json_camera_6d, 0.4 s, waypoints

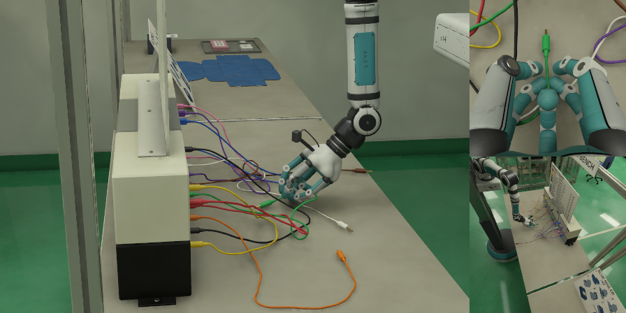R 138 95 1721, -67 73 16, 51 28 82, 20, tips 0 -24 147, 23 -8 147, 8 4 144, 13 -17 93, -6 -5 143. Base. Camera 716, 0 -94 -35
{"arm": {"position": [0.138, 0.095, 1.721], "rotation": [-0.550, -0.627, 0.552, 0.505, 0.277, 0.817], "gripper": 0.020, "thumb": [0.000, -0.024, 0.147], "index": [0.023, -0.008, 0.147], "middle": [0.008, 0.004, 0.144], "ring": [0.013, -0.017, 0.093], "little": [-0.006, -0.005, 0.143]}, "base": [0.000, 0.000, 0.000]}

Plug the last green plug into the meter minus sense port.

{"arm": {"position": [0.144, 0.100, 1.724], "rotation": [-0.552, -0.625, 0.552, 0.505, 0.276, 0.818], "gripper": 0.017, "thumb": [0.000, -0.024, 0.147], "index": [0.023, -0.008, 0.147], "middle": [-0.003, -0.004, 0.136], "ring": [0.013, -0.017, 0.094], "little": [0.004, 0.002, 0.135]}, "base": [0.000, 0.000, 0.000]}
